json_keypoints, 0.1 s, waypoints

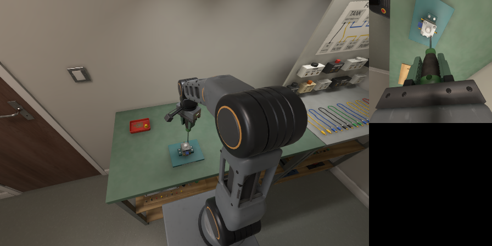R 444 14 234, 0 0 -100, 84 55 0, 31. Base. Head -15 47. Camera 17 146 714, 66 -18 -73, -26 -97 0
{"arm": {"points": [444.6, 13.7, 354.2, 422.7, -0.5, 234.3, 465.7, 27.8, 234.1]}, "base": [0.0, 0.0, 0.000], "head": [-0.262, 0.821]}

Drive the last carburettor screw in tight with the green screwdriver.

{"arm": {"points": [443.8, 12.5, 354.1, 436.9, -8.3, 234.1, 449.9, 33.5, 234.1]}, "base": [0.4, 0.0, 0.000], "head": [-0.254, 0.817]}
